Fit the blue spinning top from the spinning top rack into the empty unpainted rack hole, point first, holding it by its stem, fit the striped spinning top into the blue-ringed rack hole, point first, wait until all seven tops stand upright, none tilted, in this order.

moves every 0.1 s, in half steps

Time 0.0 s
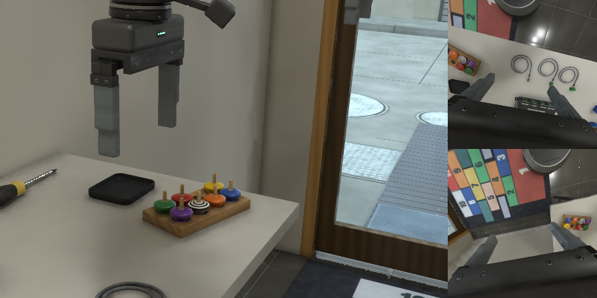C519 R567533530500600500461500408110e625435529 L486554409500600500461500408110e510475358

R503502503 L501500503500500500489
R501502503 L504504510501504503500
L508508523505508504479e496492477
L515514547508512507500e501482492
L523520572509516510485e507476509
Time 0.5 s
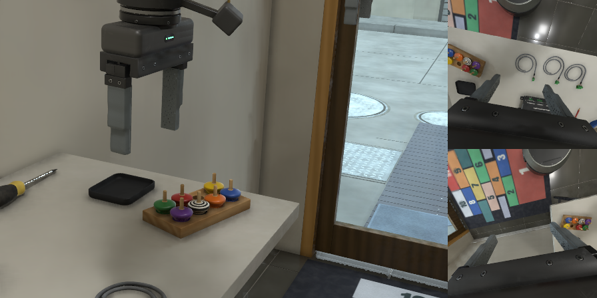C519 R567533530500600500461500408110e625434529 L488556415497600504455502411083e511473359

L532526591510520513500e509488525
L536532603512524513490e507506531
L538534610514526514500e505522530
L536536609516526515489e505526530
L538540610516526515500
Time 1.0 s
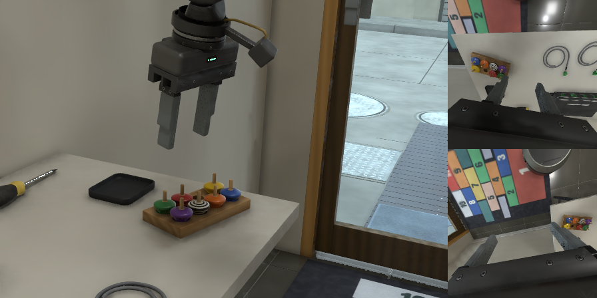C519 R567534530500600500461500408110e625435529 L496563437488598514439504421057e515475374

L536538609515528517490
L538542608515528517500
L536544607517528518490
L536550607516526515500e514540529
L533552604516526515489
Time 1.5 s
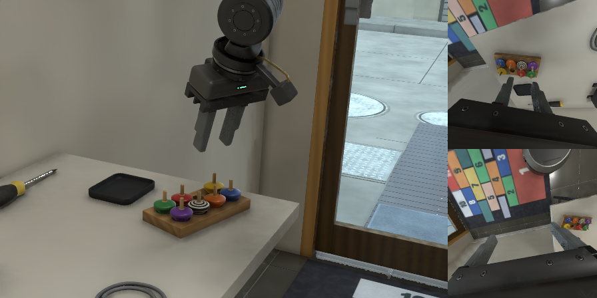C519 R567534530500600500461500408110e625435529 L505573464480593530422504438037e522485390

L535558600514524514500
L534564593512522513500
L527560578510518513500
L520552558509514510500
L511540537508510507500
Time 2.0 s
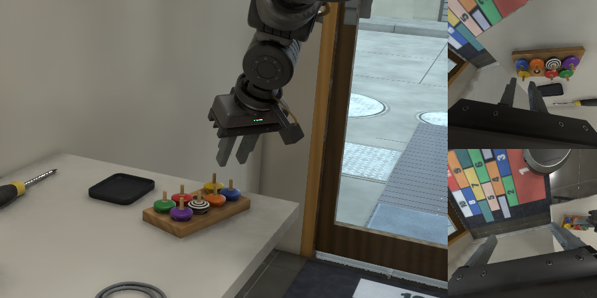C519 R567534530500600500461500408110e625435529 L513588485478587543411500454026e532499403

L505528519
L501518509e483518478
L501512507
hold
hold
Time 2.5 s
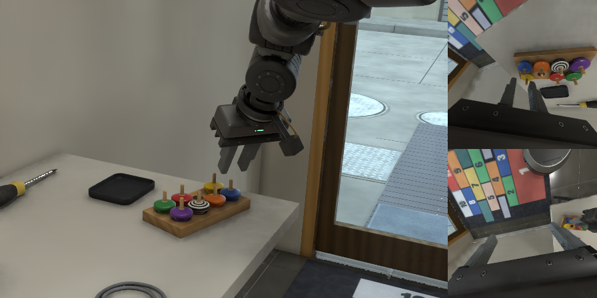C519 R567533530500600500461500408110e625435529 L513591487477586545411500455026e533504404

hold
hold
hold
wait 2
L500504504
hold
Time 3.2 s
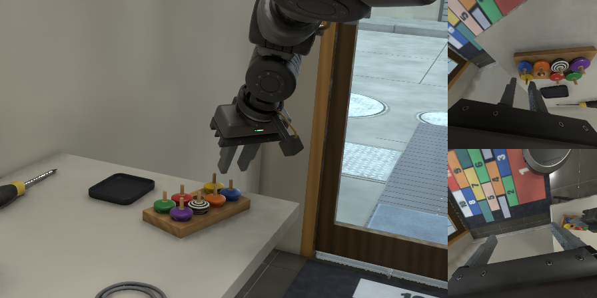C519 R567533530500600500461500408110e625435529 L513591487477586545411500455026e533504404

hold
L500504504
hold
hold
L501514503
L501526503
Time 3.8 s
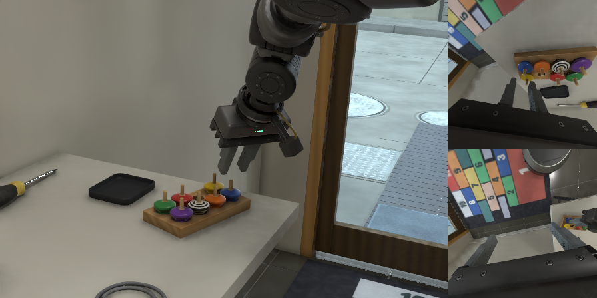C519 R567534530500600500461500408110e625435529 L513591487477586545411500455026e534505404

L500532504
L499530504
L499526504
L499518502
L501510503
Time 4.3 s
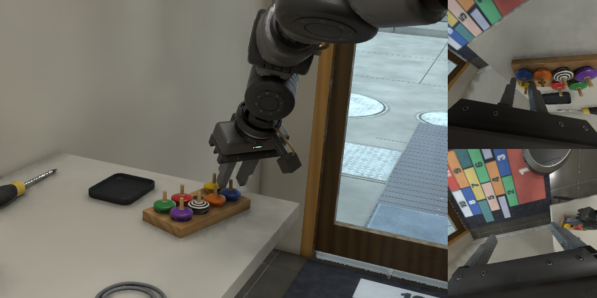C519 R567534530500600500461500408110e625435529 L513598487477586545411500455026e535510404

hold
hold
L500504504500500500474
hold
hold
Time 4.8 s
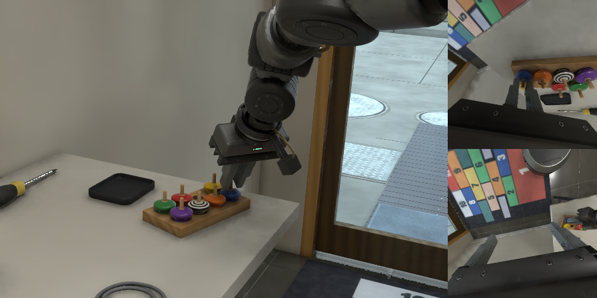C519 R567534530500600500461500408110e625435529 L513598487477586545411500455008e535510404

hold
hold
hold
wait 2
L501494503
L499480502
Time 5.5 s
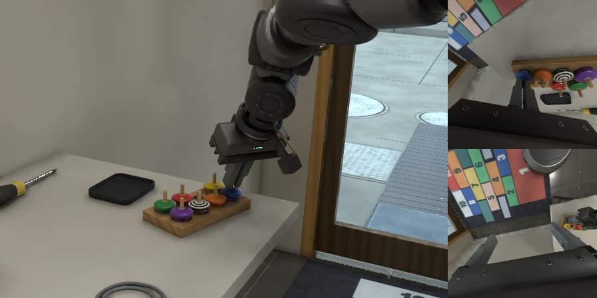C519 R567534530500600500461500408110e625435529 L513597487477586545411500455005e535510404

L497452503
L488436504e465444475
L458444502e469452477
L432470498
L432510498
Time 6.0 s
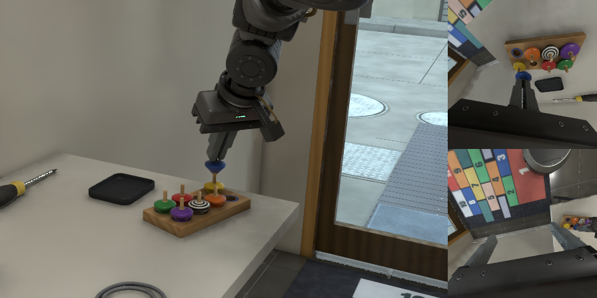C519 R567533530500600500461500408110e625434529 L504586487477586545411500455005e532501403

L452540502
L477546504
L491532505
L500518504
L501512503
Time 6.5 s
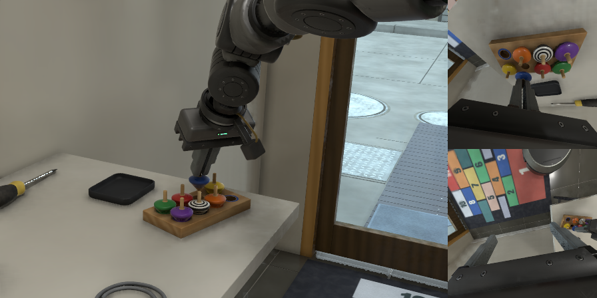C519 R567534530500600500461500408110e625434529 L500593487477586545411500455005e535508405

hold
hold
hold
hold
L500514504
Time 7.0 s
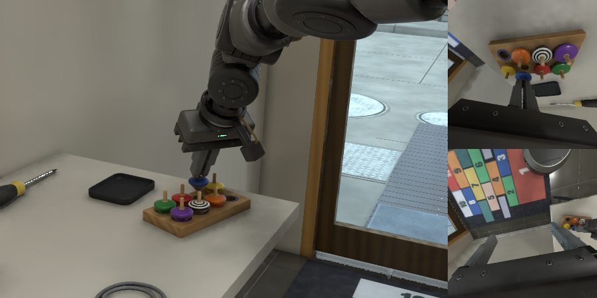C519 R567534530500600500461500408110e625434529 L499593487477586545411500455005e535508405

L499522502
L497528501
L497524503
L499520504
L502514505
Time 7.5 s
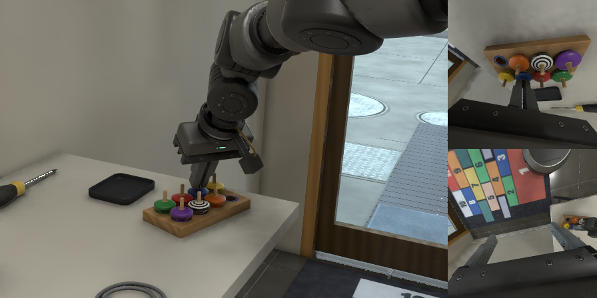C519 R567533530500600500461500408110e625434529 L499598486477586545411500455005e537512405

L499510504
L499508504498500499521
hold
hold
hold
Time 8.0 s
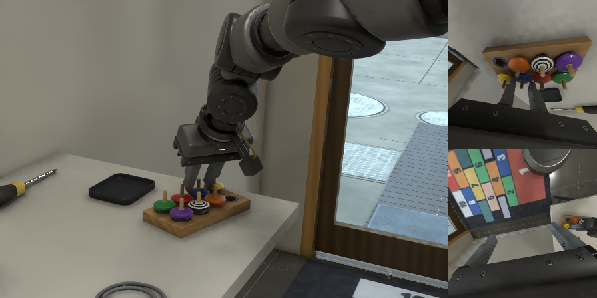C519 R567534530500600500461500408110e625435529 L499599486478587545411500455026e538513406

hold
hold
L500488504
L500472500
L499456480e434442445
L504454458
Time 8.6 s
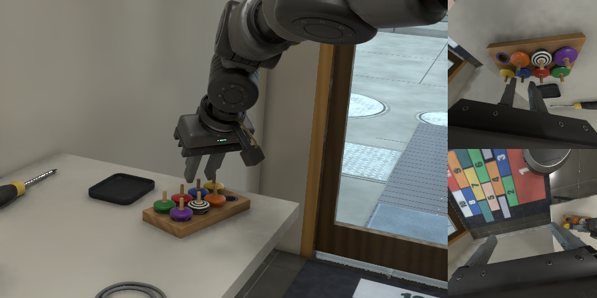C519 R567534530500600500461500408110e625434529 L499595486478587545411500455026e533508403

L503470445
L505490444
L504506458
L503510477
L502512494
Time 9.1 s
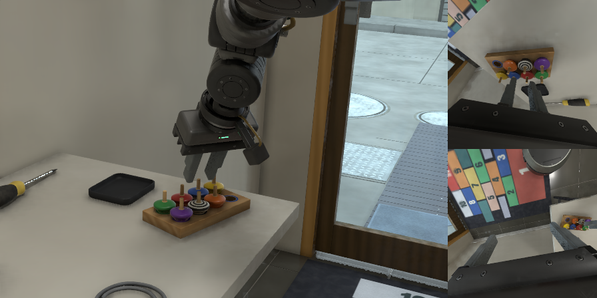C519 R567533529500600500461500408110e625434529 L500590473477587545411500455026e523502391

L500512500
hold
hold
hold
hold
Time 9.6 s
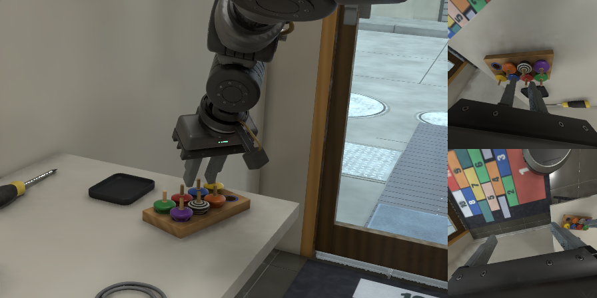C519 R567534530500600500461500408110e625434529 L500591473478587545411500455026e523502390

hold
L501512503
L500524504
L501532503
L501530503
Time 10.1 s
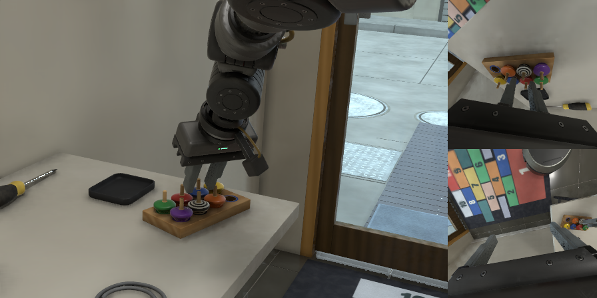C519 R567534530500600500461500408110e625434529 L500595473478587544411500455026e523505391

L499522502
L501516503
hold
hold
hold
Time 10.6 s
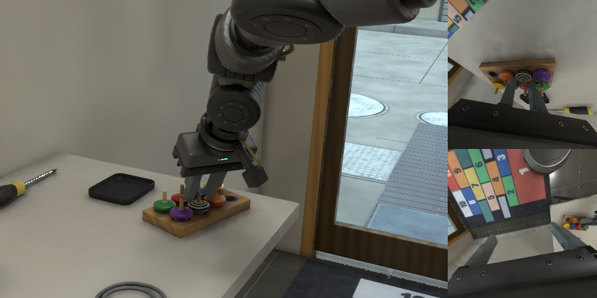C519 R567533530500600500461500408110e625434529 L500598473478587545411500455026e524508391

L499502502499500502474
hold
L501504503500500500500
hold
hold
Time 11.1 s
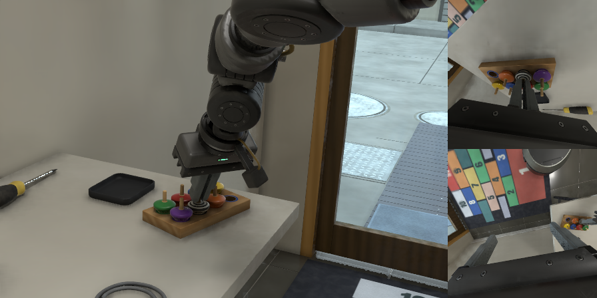C519 R567533530500600500461500408110e625434529 L500598473477587545411500455005e524508391

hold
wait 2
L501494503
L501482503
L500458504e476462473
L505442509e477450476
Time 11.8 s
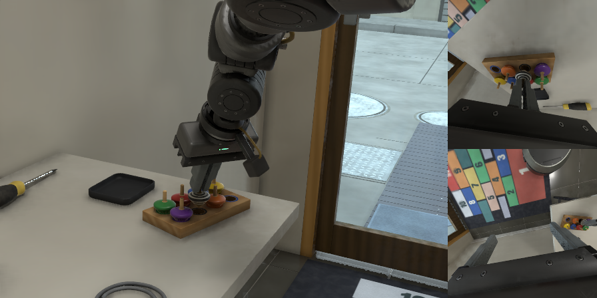C519 R567534530500600500461500408110e625435529 L500592473477587545411500455006e523505391

L522442526e490452494
L541458547e507468516
L556484564
L557508568
L542532551
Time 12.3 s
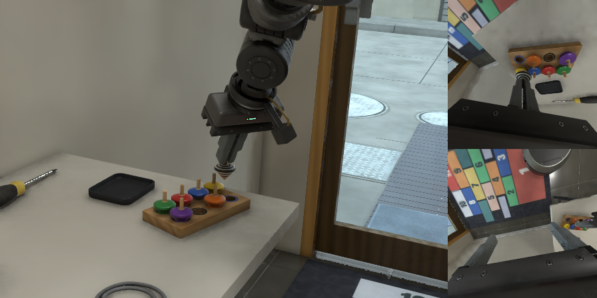C519 R567533530500600500461500408110e625435529 L510586484478587544411500455005e529500400

L521542528
L506538511
L501526503
L499514502
L501510503
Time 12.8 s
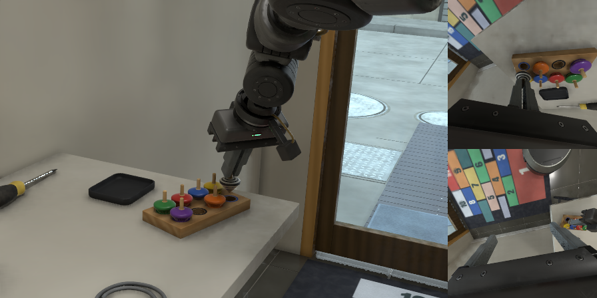C519 R566533530500600500461500408110e625435529 L512593487477587545411500455005e533506404

hold
hold
hold
hold
hold
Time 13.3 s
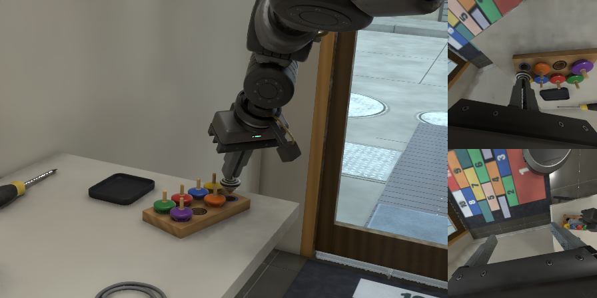C519 R567534530500600500461500408110e625435529 L512593487478587544411500455005e534507404

L501510503
L503520503
L504526506
L502524505
L500520504
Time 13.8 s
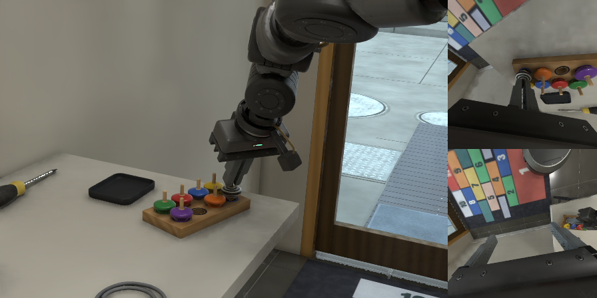C519 R567534530500600500461500408110e625435529 L513597487478587545411500455005e535509404

L499514502
L499508502
L501508503500500500521
hold
hold
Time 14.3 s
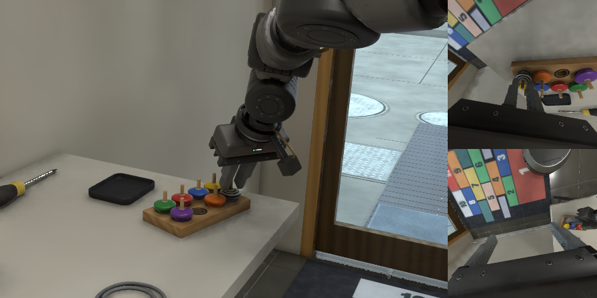C519 R567533530500600500461500408110e625435529 L513599487477587545411500455024e535511404

hold
L499502504
hold
hold
hold
hold
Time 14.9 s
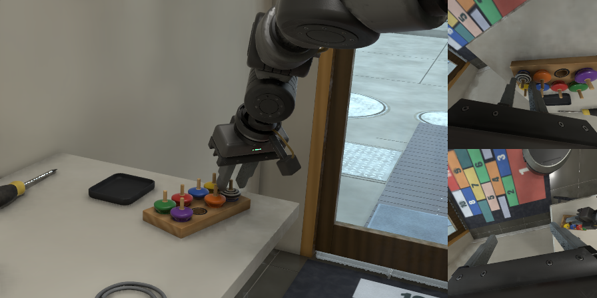C519 R567533530500600500461500408110e625435529 L513599487477587545411500455026e535511404

hold
L501490503e475476481
L504472501499500502540e469462475
L509444495500500500540
L514426486500500500540
